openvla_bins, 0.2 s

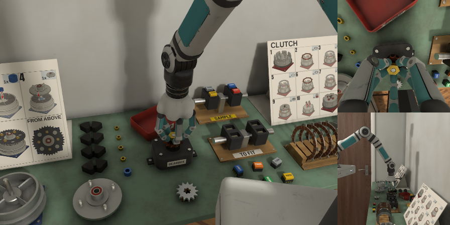R 16 66 846, -4 79 61, 73 44 -53, 25, tips 0 -22 146, 20 -6 147, 12 16 147, -12 16 146, -19 -7 147. Base. Camera 664, 4 -79 -61

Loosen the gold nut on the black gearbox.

128 128 128 131 68 82 14 128 131 126 124 130 125 125 124 125 131 124 126 132 129 126 128 128 128
